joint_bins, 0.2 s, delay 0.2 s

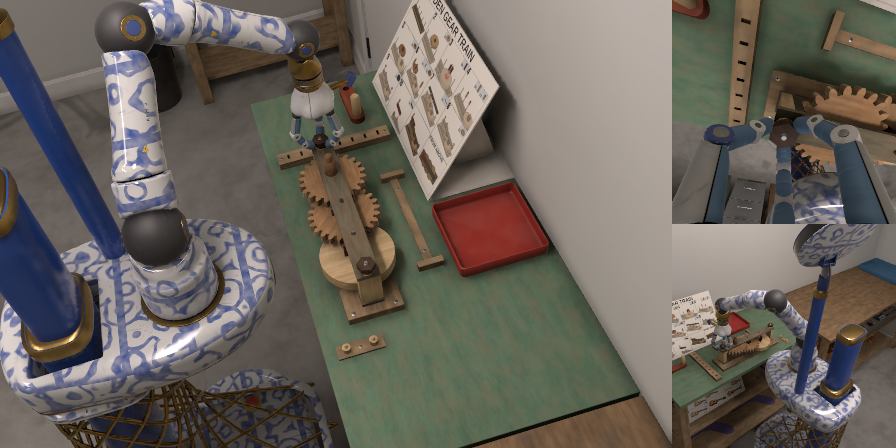R joints -85 36 -61 109 38 58 112, 396 266 968, 0 0 -100, -26 -96 0, 26, tips 0 -21 146, 18 10 146, -18 10 146. Torso joints 544. Base. Camera 269 -951 2092, 7 66 -75, 96 -25 -13

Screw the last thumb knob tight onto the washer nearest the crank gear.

128 128 128 128 128 128 128 57 128 126 128 128 129 128 127 129 129 128 128 128 128
